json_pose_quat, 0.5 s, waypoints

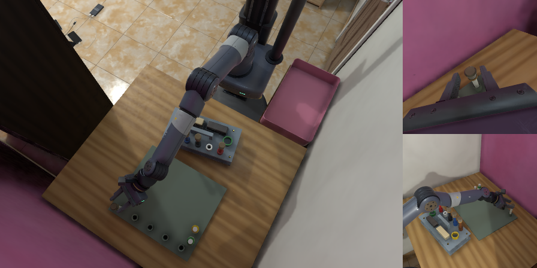R 888 -146 120, 75 -42 -50, -49 -87 1, 44. Base. Camera 824 168 1116, -31 -14 -94, -44 90 1
{"arm": {"position": [0.888, -0.146, 0.120], "rotation": [0.127, 0.840, -0.216, 0.482], "gripper": 0.044}, "base": [0.000, 0.000, 0.000]}

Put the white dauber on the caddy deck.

{"arm": {"position": [0.901, -0.154, 0.108], "rotation": [0.127, 0.837, -0.221, 0.484]}}
